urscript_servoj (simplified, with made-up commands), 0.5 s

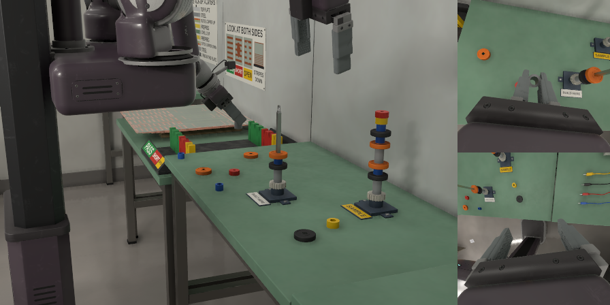R joints 29 -6 19 130 33 35 115, 323 -256 438, 23 23 -95, 17 -97 -19, 94. L joints 44 34 69 63 116 33 18, 447 412 184, 66 -5 -75, -10 -100 -1, 21. Torso joints 881. Base. Camera -171 -1098 543, 35 90 -27, 93 -36 -1
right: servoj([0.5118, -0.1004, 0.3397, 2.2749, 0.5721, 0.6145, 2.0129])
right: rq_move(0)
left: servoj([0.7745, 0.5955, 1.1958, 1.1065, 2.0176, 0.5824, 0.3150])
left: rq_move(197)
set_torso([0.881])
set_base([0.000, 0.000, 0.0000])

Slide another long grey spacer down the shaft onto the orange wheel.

right: servoj([0.5138, -0.1120, 0.3596, 2.2634, 0.5717, 0.6184, 2.0123])
left: servoj([0.5470, 0.2261, 1.2718, 1.4264, 2.1332, 0.5892, 0.2689])
left: rq_move(255)
